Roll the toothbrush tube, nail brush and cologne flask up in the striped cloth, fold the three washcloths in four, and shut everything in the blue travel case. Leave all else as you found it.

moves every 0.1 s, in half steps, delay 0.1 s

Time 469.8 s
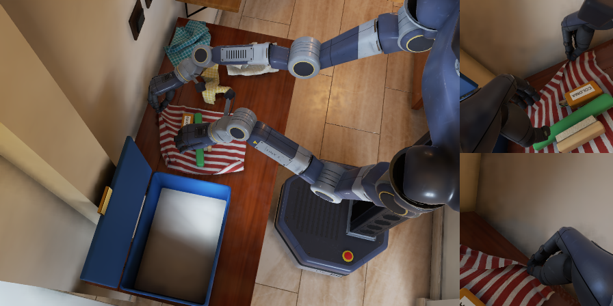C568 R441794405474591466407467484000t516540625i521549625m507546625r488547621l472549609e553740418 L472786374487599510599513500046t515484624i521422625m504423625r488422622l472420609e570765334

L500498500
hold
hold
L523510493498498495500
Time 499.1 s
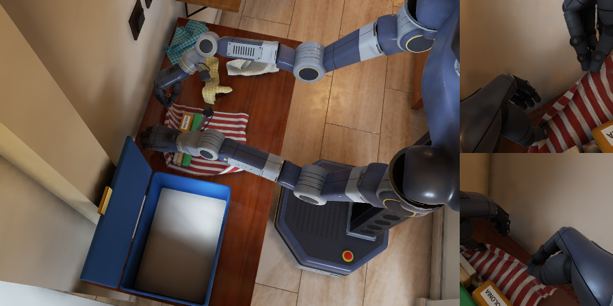C568 R449784404486592462404478482000t516540625i521549625m507546625r488547621l472549609e558746419 L443792376463591517589540478040t515481624i521426625m504426625r488425622l473423609e557761331

L498494486
L499494488
L499496493
hold
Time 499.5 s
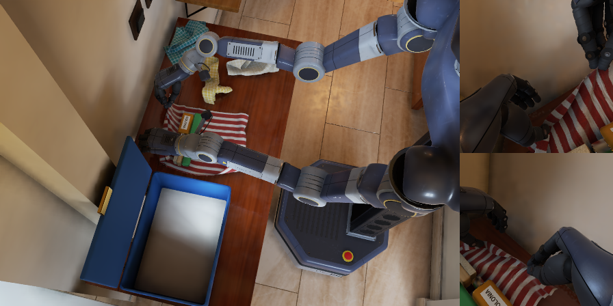C568 R449784404486592462404478482000t516540625i521549625m507546625r488547621l472549609e558746419 L442791373463592517589540478040t515481624i521426625m504426625r488425622l473423609e557761329

hold
hold
hold
L515498511499500497500e503496512
L524500524499502493500e505496518
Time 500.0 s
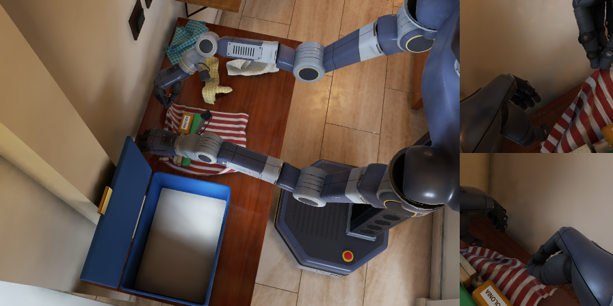C568 R449784404486592462404478482000t516540625i521549625m507546625r488547621l472549609e558746419 L442791373463592517589540478040t515481624i521426625m504426625r488425622l473423609e556761329

L528500530497504492500
R504498500498500499500 L524502529497504492500
L515510520498502495500
L506518511
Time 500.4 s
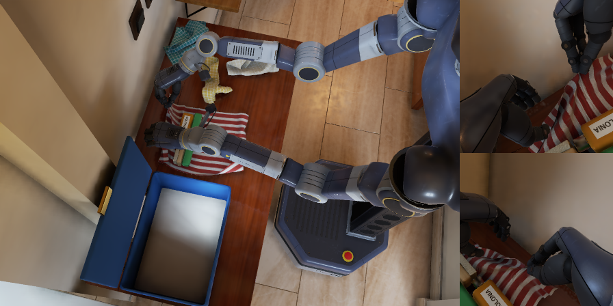C568 R449784404486591462404478482000t516540625i521549625m507546625r488547621l472549609e557746419 L447791379469594516591534476040t515481624i521426625m504426625r488425622l473423609e558761332

L500522504
L498520504
L496514500
L491506496
